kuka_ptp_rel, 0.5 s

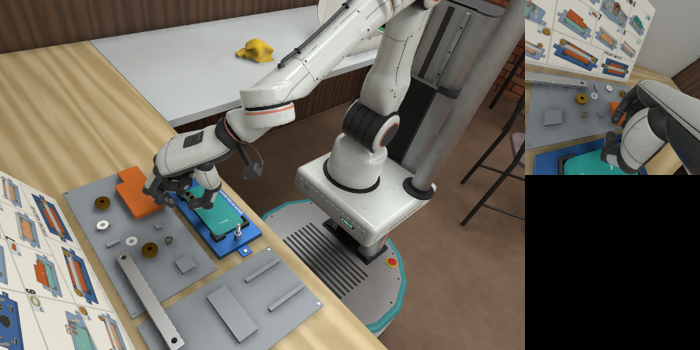R joints -2 -2 122 -56 43 61, 589 -61 45, 4 -3 -100, 77 -63 5, 7, tips 24 46 155, 25 88 156, 8 61 106, -14 57 94, -30 55 85. Torso joints 323. Base. Camera 837 396 616, -53 -52 -67, -77 63 12

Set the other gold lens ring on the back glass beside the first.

PTP_REL {A1 -6.03, A2 7.97, A3 -8.62, A4 -7.76, A5 18.61, A6 14.39}
